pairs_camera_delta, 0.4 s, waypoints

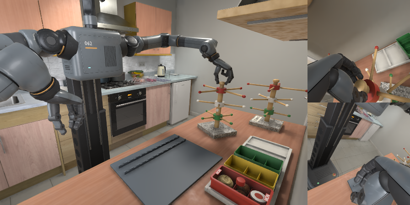R -264 76 481, -1 96 30, 29 -28 91, 22, tips 17 28 123, 25 67 125, 6 66 125, -13 40 66. L 401 -121 908, 3 94 34, -89 -13 44, 29, tips 16 -23 124, 25 -68 125, 6 -69 125, -13 -42 57. Base. Camera 474, 0 -95 -30

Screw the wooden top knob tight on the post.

R: position x=+0 y=+0 z=+0 rotation rx=+0.0 ry=-0.4 rz=-0.4 grip=-1 thumb thumb_x=+0 thumb_y=-1 thumb_z=+1 index index_x=+0 index_y=+1 index_z=+1 middle middle_x=+0 middle_y=-1 middle_z=+0 ring ring_x=+0 ring_y=+0 ring_z=-1 | L: rotation rx=-0.2 ry=-16.9 rz=-5.7 grip=+16 thumb thumb_x=+1 thumb_y=+7 thumb_z=+0 index index_x=+1 index_y=-8 index_z=+0 middle middle_x=+0 middle_y=-10 middle_z=-1 ring ring_x=+0 ring_y=+1 ring_z=+5 | base forward=+0 left=+0 turn_left=+0.0
